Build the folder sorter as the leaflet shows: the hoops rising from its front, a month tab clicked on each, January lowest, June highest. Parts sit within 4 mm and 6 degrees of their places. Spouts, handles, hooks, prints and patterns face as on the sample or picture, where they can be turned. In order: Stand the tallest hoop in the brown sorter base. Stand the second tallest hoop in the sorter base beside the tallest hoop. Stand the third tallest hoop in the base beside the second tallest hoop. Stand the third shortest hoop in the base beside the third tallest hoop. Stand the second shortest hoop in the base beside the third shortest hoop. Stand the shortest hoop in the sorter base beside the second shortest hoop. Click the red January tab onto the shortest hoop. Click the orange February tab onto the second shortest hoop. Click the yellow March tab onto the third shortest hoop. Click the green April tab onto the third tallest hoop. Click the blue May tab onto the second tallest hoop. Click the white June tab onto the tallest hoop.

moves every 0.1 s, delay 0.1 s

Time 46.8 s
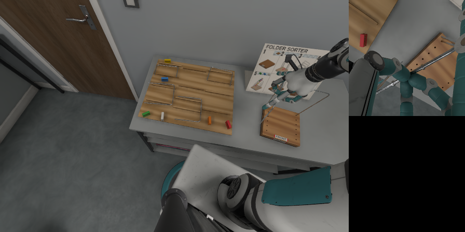C565 R621627331494598518577516438002t500493632i599468640m506508634r494508634l410470645e568525245

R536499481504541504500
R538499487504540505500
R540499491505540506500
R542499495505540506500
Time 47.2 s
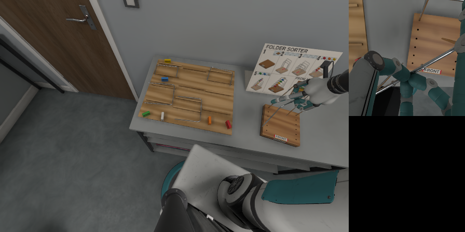C565 R637627325500596527525526407002t500493632i599468640m506508634r494508634l410470645e570525244

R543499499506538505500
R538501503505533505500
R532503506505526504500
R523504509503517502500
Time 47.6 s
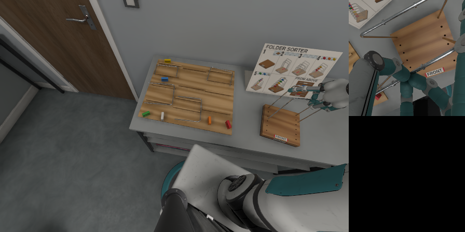C565 R654628327507594533475533409002t500493632i599468640m506508634r494508634l410470645e577527248

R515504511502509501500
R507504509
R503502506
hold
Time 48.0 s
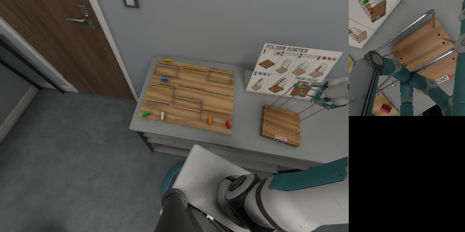C565 R659630331508594534468535412002t500493632i599468640m506508634r494508634l410470645e581528251

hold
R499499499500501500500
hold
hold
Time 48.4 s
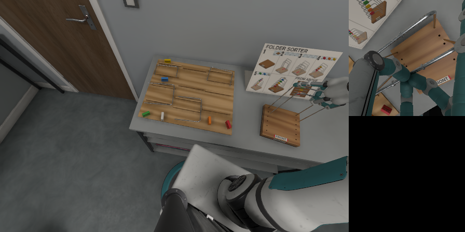C565 R659630331509594534467535412002t500493632i599468640m506508634r494508634l410470645e581529251

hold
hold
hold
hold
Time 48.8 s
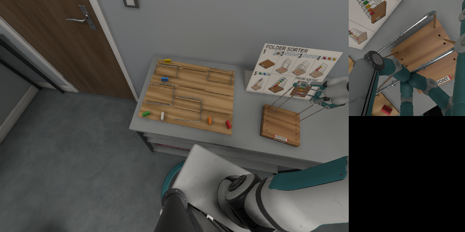C565 R659630331509594534467535412002t500493632i599468640m506508633r494508634l410470645e581529251

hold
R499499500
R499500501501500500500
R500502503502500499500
